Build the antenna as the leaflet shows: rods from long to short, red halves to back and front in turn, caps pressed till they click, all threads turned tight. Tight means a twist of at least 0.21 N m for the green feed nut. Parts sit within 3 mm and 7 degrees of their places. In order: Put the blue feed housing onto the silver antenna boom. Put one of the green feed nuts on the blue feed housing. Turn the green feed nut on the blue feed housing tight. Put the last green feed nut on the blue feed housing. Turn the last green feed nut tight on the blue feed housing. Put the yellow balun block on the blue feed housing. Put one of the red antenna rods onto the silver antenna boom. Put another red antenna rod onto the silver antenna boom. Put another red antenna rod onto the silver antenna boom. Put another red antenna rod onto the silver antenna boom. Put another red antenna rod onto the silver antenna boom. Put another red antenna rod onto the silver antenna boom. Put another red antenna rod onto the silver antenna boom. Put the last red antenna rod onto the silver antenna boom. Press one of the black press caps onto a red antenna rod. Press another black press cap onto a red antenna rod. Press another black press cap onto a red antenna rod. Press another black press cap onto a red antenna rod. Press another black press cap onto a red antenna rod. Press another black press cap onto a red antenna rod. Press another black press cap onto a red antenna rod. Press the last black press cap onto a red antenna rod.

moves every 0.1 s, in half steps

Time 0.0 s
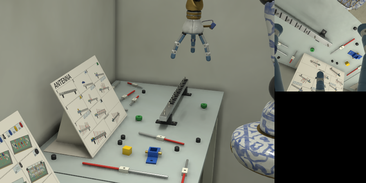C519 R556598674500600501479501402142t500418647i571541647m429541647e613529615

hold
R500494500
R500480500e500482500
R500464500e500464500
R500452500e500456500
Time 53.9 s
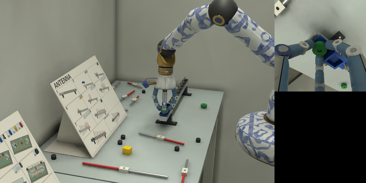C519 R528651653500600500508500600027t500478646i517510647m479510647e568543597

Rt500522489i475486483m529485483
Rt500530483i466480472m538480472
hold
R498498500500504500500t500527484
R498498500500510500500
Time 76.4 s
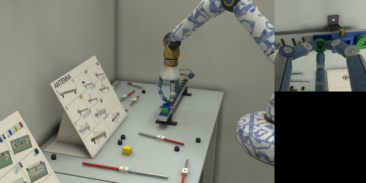C519 R535648675498600500416499446017t500483647i515508647m486509646e585537631

R500512500500610496500e469512473
R500512500500608496500m498499502e469512471
R500512500500608498500e473512475
R502512500498608500500e476512477
R502512500498608500500
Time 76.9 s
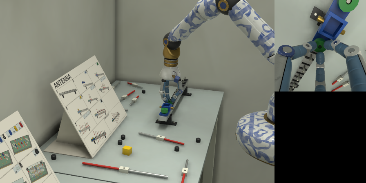C519 R535648675499600500409499541017t500484646i515508647m486508646e579538624

R500512498498608498500i497501499m497500502
R500512498500608498500
R500512498500608498500
R500512498498608500500t500500501
R498512498498608500500
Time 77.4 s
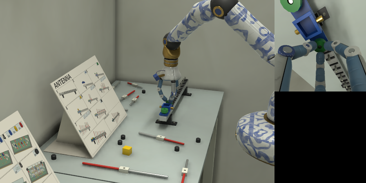C519 R535648675500600500484500599016t500484646i514509646m486508646e573541618

R498512498498608500500
R498512498500610500500m497499503
R498510498500608500500i499499500e473524473
R496510498500608500500
R496512498500608500500t500499500i500499500m496499502
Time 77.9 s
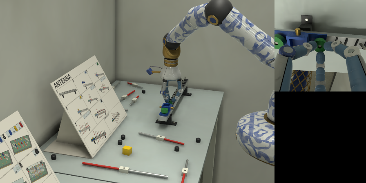C519 R536648675500600500567500574016t500484647i513509646m487508647e568546611

R496512498500608500500
R494512500500608502500m495499502
R494510500502608502500i501499500
R494510500502608500500m495499502e477530474
R494510500500608500500e477532476
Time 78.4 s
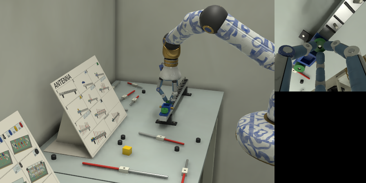C519 R536648675501600499597499475016t500484646i514509646m487509647e563552606

R494510500500608502500i501499500e475538475
R494506500502600502500t500499501e477536474
R494496500502564500500
R494486502m494499502
R498484502i500499500m498500500
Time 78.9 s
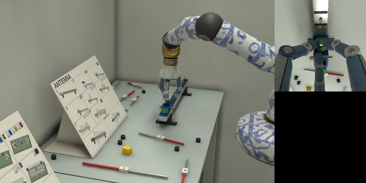C519 R535648675500600499567500426020t500483647i515508647m482507648e559557601

R500490500m502501498
Rt500501499i500501500m504501498
hold
R500500500500494500500
R500500500500456500500
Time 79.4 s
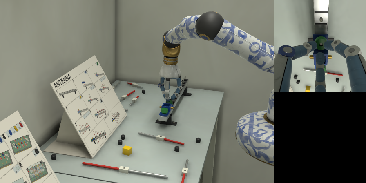C519 R535646675500600500572500430017t500484646i515508647m485509647e560556601

R500502500500416500500
R500500500500398500500
R500500500500396502500e514478514
R500500500500396502500
R500500500500394500500
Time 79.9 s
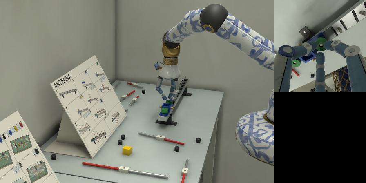C519 R535647675500600500598500518017t500484646i515509647m485509647e563550605

R502498500500394500500
R502500500500394500500
R500500502500394502500
R500500500500396502500
R502500500500396500500
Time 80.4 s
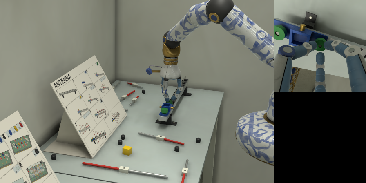C519 R535647675500600500539500592017t500484646i515509647m485509647e569544611

R500500500500394500500e516488518
R500498500500394500500
R500500500500394500500
R502500500500396500500
R500500500500396500500
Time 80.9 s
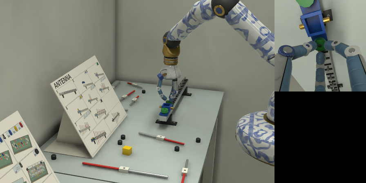C519 R535647675500600500444499583017t500484646i515509647m485509647e574540617

R500500500498394500500
R500500500498394500500
R500500502500394500500
R502500500500396500500e514492520
R502500500500396500500
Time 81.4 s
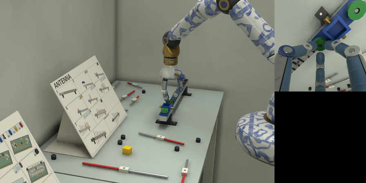C519 R535647675500600500400500508017t500484646i515509647m485509647e579538624

R500500500498394500500
R500500500498394500500
R500500500500394500500
R500500498500396502500
R500500498498396500500
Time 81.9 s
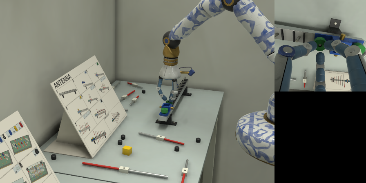C519 R535647675500600500440500420017t500484646i515509647m485509647e585536631

R502500500500396500500e514500518
R502500500500394500500
R500498500498396500500
R500498502498396500500
R500500500500394502500
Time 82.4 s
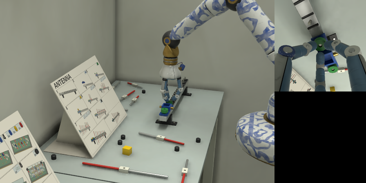C519 R535646675500600500543500410017t500484646i515509647m485509647e589536637

R500504498500402502500
R502514500500438500500e513510528
R500524502500486500500e509514528
R500518500500542500500e500510512
R500514500500586500500t500499501i499499500e488504492
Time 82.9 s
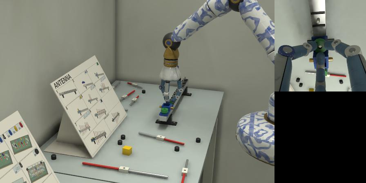C519 R535648675499600500556501417017t500484646i515508646m486509646e592538642

R500514500500604500500m500499501e480502480
R500514502500608498500
R500514502500608498500
R500514500500610498500t500499501m499498502
R502514500500610500500t500498501i498500501
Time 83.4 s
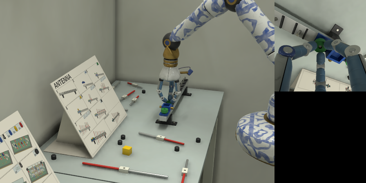C519 R535648675499600500462500408017t500484646i515508646m486509646e588537636

R502514500500610500500
R502514500500608498500i497501500m499498501
R502514502498608498500
R502514500498608498500
R502514500500610498500
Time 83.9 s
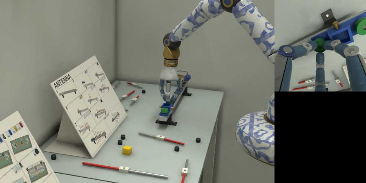C519 R535648675499600500404499472017t500484647i515508647m486508647e583537630

R500514500500608498500
R500514500498608498500e469512473
R500512500498608498500
R500512498500608498500m499499501
R500512498500610498500
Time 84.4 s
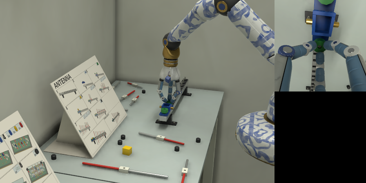C519 R535648675500600500431499572017t500483647i514508647m485508647e577539623

R500512498500608500500
R500512498500608500500
R500512498498608500500i498501500
R498512498498610500500
R498512498500610500500
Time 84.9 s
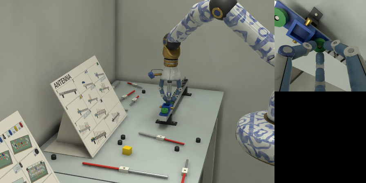C519 R535649675500600500523500597017t500483647i514508647m485508647e572542617

R498510498500608500500i499501499
R496510498500608500500e473524473
R496510498500608500500m500500501e473528473
R496510498500608500500i499501500e475526475
R496510498500608500500m500499501
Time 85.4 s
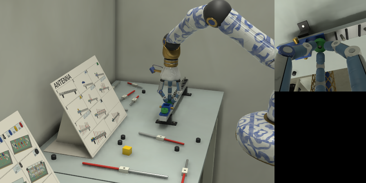C519 R536649675500600499594500534017t500484647i514509646m486509647e567547610

R494510500500608500500
R494510500502608502500
R494508500502608500500
R496508500500608500500i500499500m499498501e475538473
R496506502502602500500e475538473
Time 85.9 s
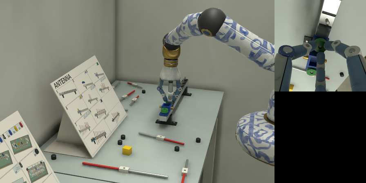C519 R536649675500600499585499448017t500483647i514509646m486509647e561554604

R496496500502564500500m499497501
R496484502502524502500m498497501
R498484502m499499500
R498490500500502500500t500501500m500501499
R498498500
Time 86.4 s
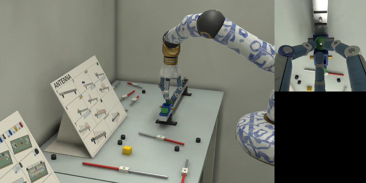C519 R535647675500600500567500426017t500483647i514509646m485507647e560555602

Rm501501499
hold
hold
R500500500500472500500
R502500500500426500500
R502500500500398500500
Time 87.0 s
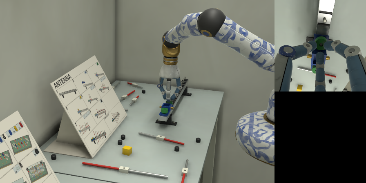C519 R535647675500600500584500445017t500484647i514509646m486508646e562553603

R500500500500392500500
R500500500500390502500
R502500500500390502500e518478518
R502498500500390500500
R500500500500390500500
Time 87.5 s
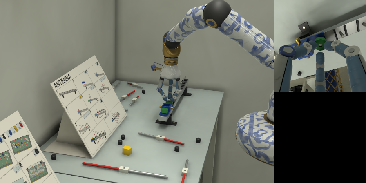C519 R535647675500600500590500544017t500484647i514509646m486508646e567547609

R500500500500390500500
R500500500500390500500
R500500500500390500500
R500500500498392500500
R502500500498392500500
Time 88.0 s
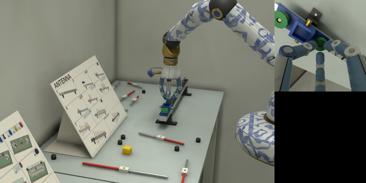C519 R535647675500600500508500600017t500484647i514509646m486508646e573541615

R502500500498390500500e516488522
R500498500500390502500
R500500500500390500500
R502500500500390500500
R500500500498390500500
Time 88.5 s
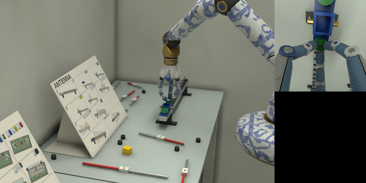C519 R535647675500600500419500558017t500484647i514509646m486508646e578538622

R500500500498390500500
R500500500498390500500
R500500500500390500500
R500500500500390500500
R500500500498390500500e514498520
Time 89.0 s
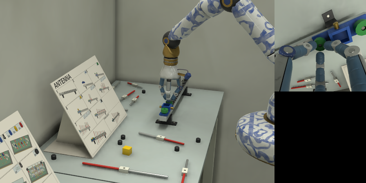C519 R535647675500600500409500459017t500484647i514509646m486508646e583536629

R500500500498390500500
R500510500500420500500
R502524500500464500500
R502524500500520500500
R502518500500574500500m499501502
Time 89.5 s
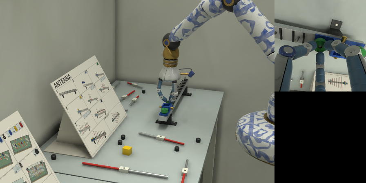C519 R535648675500600500444500417016t500484647i515509646m487507645e585537632

R502516500500602498500
R502516498498610498500m498501503
R502516498498612498500t500500499
R504516498500614498500m497502503
R502516498500614498500i499500501m497501504
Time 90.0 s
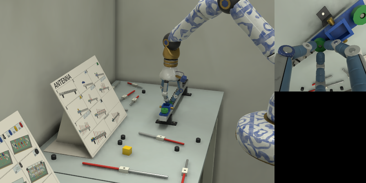C519 R535648675499600501400499506016t500484646i515508646m488508645e580538626

R502516498498612498500m496501504e471518473
R502514498498612498500m494499504e469518473
R502516496498612498500i498501500m493499504e471518475
R502516498498612498500i498502500m492499505
R504514496498612500500t500500501m490499505
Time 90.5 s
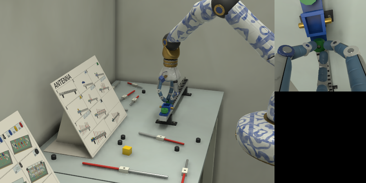C519 R535649675500600501453499589015t500484646i514508647m493513644e574541619

R502514496498614500500m487498506
R500514496498614498500t500499501m485497506
R500514498498612498500m483496506
R502514496498612500500i499502499m481496506
R500514496500612500500m480497506e473526473
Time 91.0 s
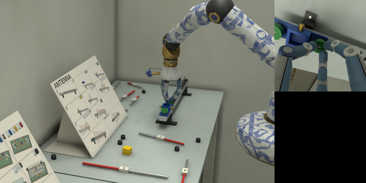C519 R535649675500600500543500590013t500485646i513508647m494511644e569545613

R498514496500612500500t500498501i501500499m479497506e471530471
R498504496500584500500i501500500m477497506
R498490494500540500500t500498501m477497506
R498486496500512500500m480499505
Rt500501500m497502501
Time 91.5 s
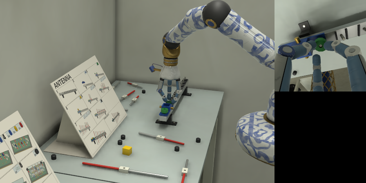C519 R535647674500600500590500543026t500483647i514509646m471505650e566547608

Rm511503497
Rm514502497
Rt500499500m510501497
Rt500494500i506503501m500503499
Rt500490500i508504501m495505499
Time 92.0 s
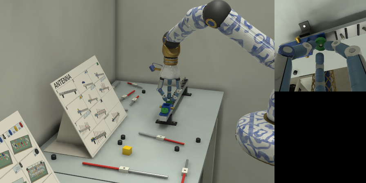C519 R535647675500600500590500543020t500482647i515509646m483509647e566547608

hold
Ri504502500
Rm498501500
hold
R500506502
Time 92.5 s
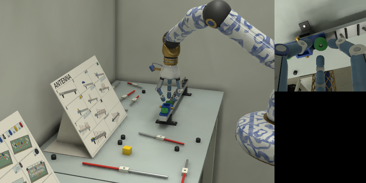C519 R535647675500600500591500542036t500474647i522513647m478513647e566547608

R500514502
R500520500
R500520498
R500514500
hold
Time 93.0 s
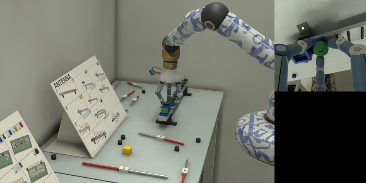C519 R535651675500600500591500542036t500474647i522513647m478513647e565549609

hold
Rt500501500i499499500m501500500
Rt500506500i495497500m505497500
hold
Rt500506500i495497500m505497500
Rt500506500i495497500m500500499
R500500500t500504499i499500499m500500499
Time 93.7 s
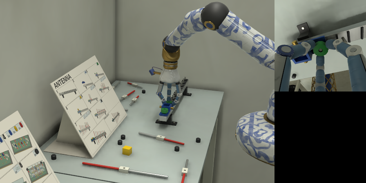C519 R535651675500600500591500542026t500481648i518510648m480512647e565549609

Rt500512494i484491491m517490491
Rt500520488i474485482m528484483
Rt500521488i472484481m529484482
Rm527485483
Ri473484482
R500498500500510500500m527486483
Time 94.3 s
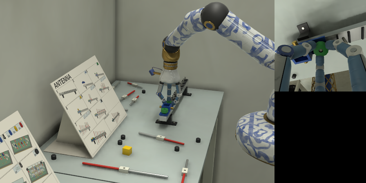C519 R535651675500600500591500542022t500483646i517510646m482510646e565549609

R500498500500526500500
R500498502500534500500
R500498502500536500500t500521488i470484480m527484482
R500498502500538500500t500524486i466484476m529481479
R500498502500538500500t500526483i463483472m532479475
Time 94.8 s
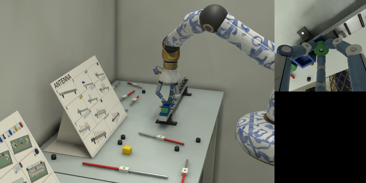C519 R535651674500600500599500511022t500483646i519508646m485512646e563551607

R500498502500528500500t500528482i461482470m532478474
R500498502500514500500i461483470
Rt500527483i461484471m531477474
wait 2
R502498502500502500500i460485471m530476475
R502498502500504500500
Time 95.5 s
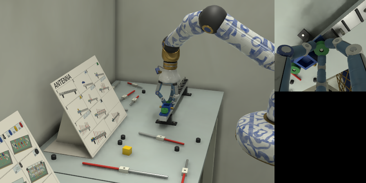C519 R535652674500600500600500502022t500483646i519507646m486512646e563552607

R502498502500506500500
R502498502500506500500t501527483i460486471m530475475
R502498502500506500500
R502498502500506500500
R502498502500506500500t501527483i459487470m529474474
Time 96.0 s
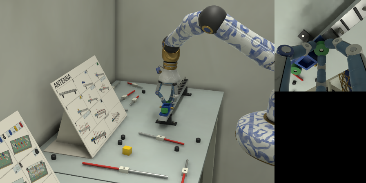C519 R535651675500600500600500497022t500483646i519507646m485512646e563552606

hold
R502498502500506500500
R502498502500506500500
R502498502500506500500
R502498500500506500500t501527483i458488470m529472474
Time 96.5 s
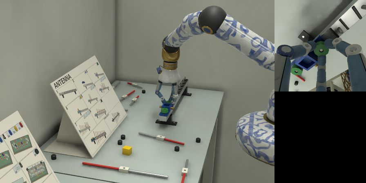C519 R535651675500600500600500494022t500483646i518507646m485513646e562552606

R502498500500506500500
Rt501528483m528471474
Rt501528483i458490470
R500498500t501528482m528470473
Rt501528483
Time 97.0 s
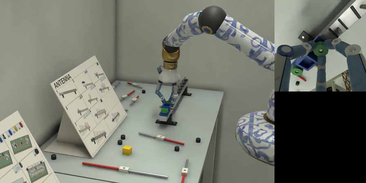C519 R535651675500600500600500492021t500483646i517507646m484513646e562552607

Rt501526484i460489471m530472473
Rt501513494i481493490m516487491
Rt500499500i500500501m501500500
Ri501501500m499500500
Rt500499500m499500500
Rt500499500i500502499m498500500
Rt500497499i501502499m497500499
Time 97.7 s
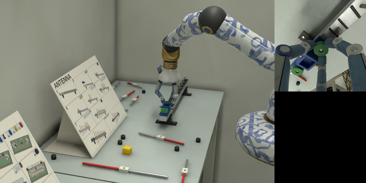C519 R535651675500600500600500491027t500480646i520508647m483515647e562552606

Rt500494500i503505500m494500500
Ri504506500m493499500
Ri502504501m492499501
Ri501501500m492498501
R500500498500482500500m492497501
